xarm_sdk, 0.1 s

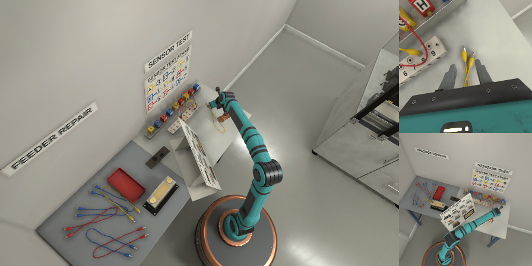R 727 -430 52, 46 -15 -87, -31 -95 0, 44. Camera 302 538 1339, 22 -48 -85, -77 -62 15
arm.set_servo_cartesian([727.1, -429.6, 51.8, -179.9, -29.1, -17.9])
arm.set_gripper_position(336)

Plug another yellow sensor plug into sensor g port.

arm.set_servo_cartesian([743.5, -433.1, 45.4, -179.9, -29.0, -21.9])
arm.set_gripper_position(159)
